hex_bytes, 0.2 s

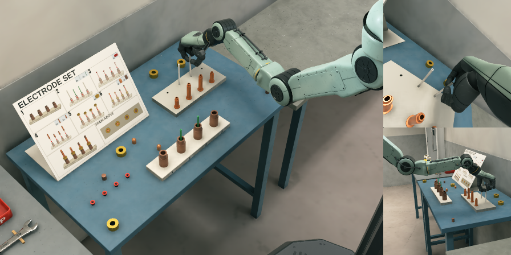R -3 1315 1551, -7 100 6, -73 -10 68, 0, tips 22 44 128, 25 65 130, 8 52 87, -14 49 78. Base. Camera 1402, 0 74 68, 100 0 0

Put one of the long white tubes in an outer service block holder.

800815731800800800FEF8008008008008008008008017EB800800800800800800
